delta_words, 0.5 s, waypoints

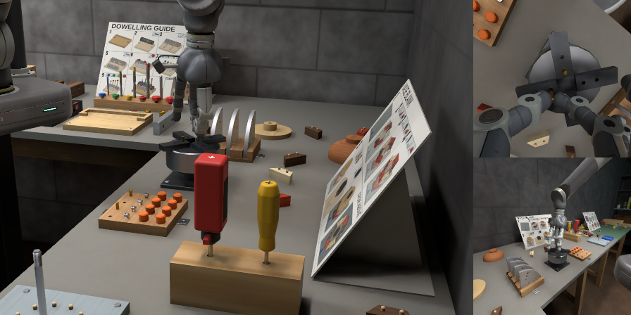R -75 335 1182, -2 100 5, -30 -5 95, 1, tips 0 -13 175, 30 95 176, 0 11 177, -30 95 176. Camera 478, 1 33 95, 100 -3 0

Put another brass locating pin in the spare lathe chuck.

R down 7 tipaway 0 close 1t500508497i500500500m500487494r500500500
